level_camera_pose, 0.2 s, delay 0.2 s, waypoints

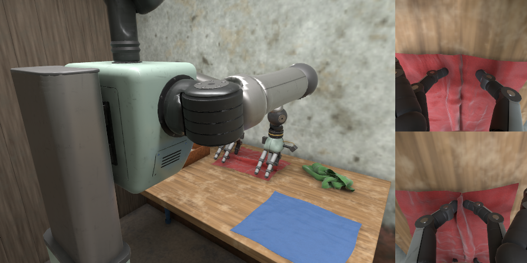R 319 503 975, 1 100 2, -68 2 -73, 4, tips 0 -12 144, 23 101 130, 0 11 145, -23 102 130. L 160 502 1125, -5 100 8, 68 -3 73, 48, tips 0 35 145, 23 -102 130, 0 -30 146, -23 -102 130. Base. Camera 520, -1 32 95, 100 2 0
R580626494501600502432502427004t500500500i500500500m500500500r500500500 L540625531495600508568497573048t500500500i500500500m500500500r500500500 B500500500

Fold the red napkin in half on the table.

R580626494501600502432502427008t500499500i500499500m500501501 L540626531495600508569497573024t500488498i500507506m500515497r500506505 B500501500
